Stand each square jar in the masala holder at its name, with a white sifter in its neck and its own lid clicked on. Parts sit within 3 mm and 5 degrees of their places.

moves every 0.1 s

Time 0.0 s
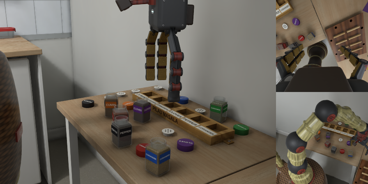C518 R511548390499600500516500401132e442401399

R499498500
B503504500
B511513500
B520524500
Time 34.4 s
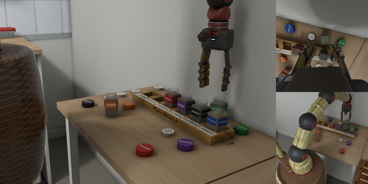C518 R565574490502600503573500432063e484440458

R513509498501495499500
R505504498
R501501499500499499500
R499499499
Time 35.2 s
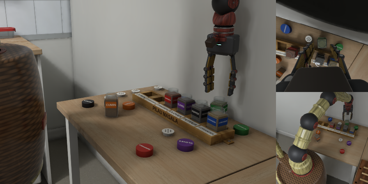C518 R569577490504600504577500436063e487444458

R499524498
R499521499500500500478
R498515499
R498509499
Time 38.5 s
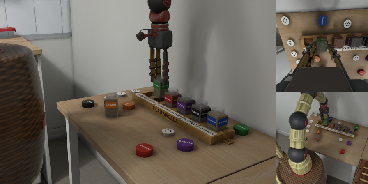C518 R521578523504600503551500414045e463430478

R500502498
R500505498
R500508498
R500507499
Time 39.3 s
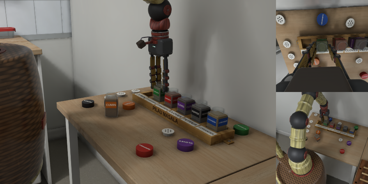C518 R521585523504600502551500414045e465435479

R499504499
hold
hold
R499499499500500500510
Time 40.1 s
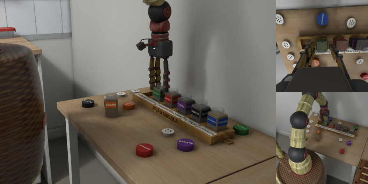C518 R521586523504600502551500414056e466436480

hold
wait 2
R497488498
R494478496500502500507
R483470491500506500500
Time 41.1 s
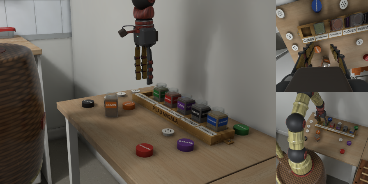C518 R504574514503600501534500406063e455421474

R452499476499516503500
R452500475499516503500
R452500476499515502500
R457500479500514502500
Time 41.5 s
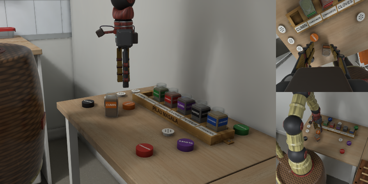C518 R485575505501600500512500401063e447415470

R463501481500512501500
R474502486500509501500
R482504491500505501500
R492502495
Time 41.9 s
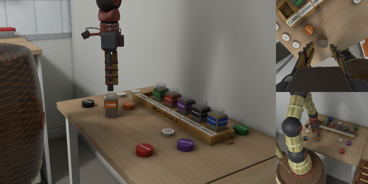C518 R475576500500600500502500400063e443413469

R497500498500501500500
hold
hold
hold
R500508496
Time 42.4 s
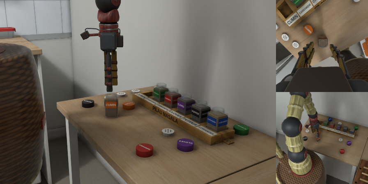C518 R475577500500600500501500400063e442413469

R500518495
R500524495
R500522498500500500478
R499515499
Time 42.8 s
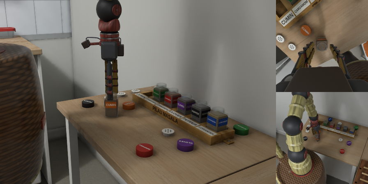C518 R476585499500600500501500400063e447419472

R498509499
hold
R499500498
hold
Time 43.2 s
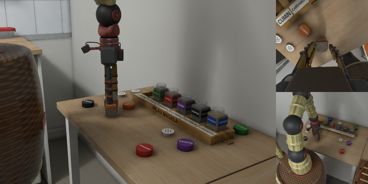C518 R475588499500600500501500400052e448421473

hold
hold
hold
hold
R500491500500499500500
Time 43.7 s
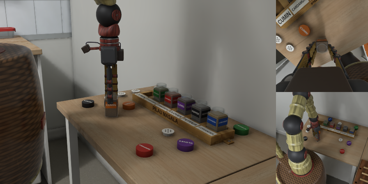C518 R476588499500600500501500400045e448421473

R502482503
R510472511500496500500
R518469519500492500500
R529474532500488500500
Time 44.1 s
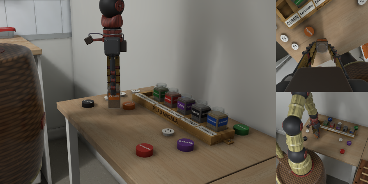C518 R479579503500600500507500400045e446416471

R535484539500486500500
R539492544500484500500
R540496544501483499500
R539497543501483499500
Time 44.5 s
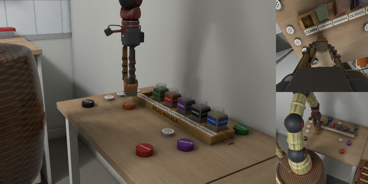C518 R494575520499600499528499404045e451421478

R538497541501484499500
R534498538501486499500
R529500532501488499500
R520504522501491499500
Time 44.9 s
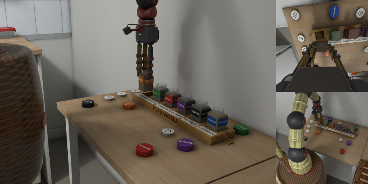C518 R509576536499600499546500411045e457430485

R512506513501495499500
R504505504
hold
hold
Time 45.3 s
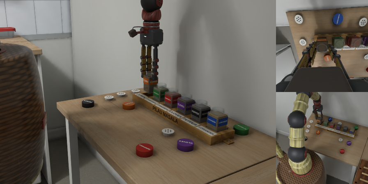C518 R512578540500600500550500414045e459434487

R499497499500499500500
R499498499
hold
hold
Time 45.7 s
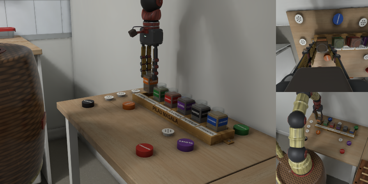C518 R512578540500600500551500414045e459434487

R499501499
R499504499
R499506499
R500506499
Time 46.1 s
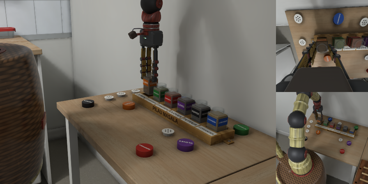C518 R512580540500600500551500414045e460435488

R499508499
R499510499
R499510499
R499508499
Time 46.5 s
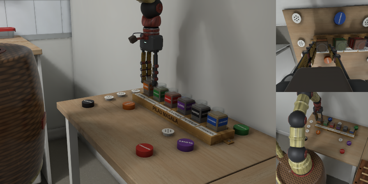C518 R512584540500600500551500414045e461438489

hold
R499500498
hold
hold
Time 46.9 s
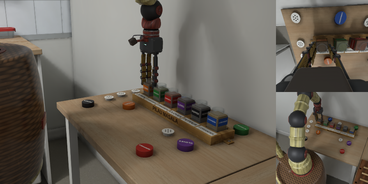C518 R512586540500600500551500414045e461439489

R499498499
R499498499500500500510
hold
hold
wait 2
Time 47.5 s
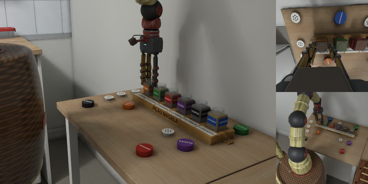C518 R512586540500600500551500414051e461439489

hold
hold
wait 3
R499488499
R498476500500500500497
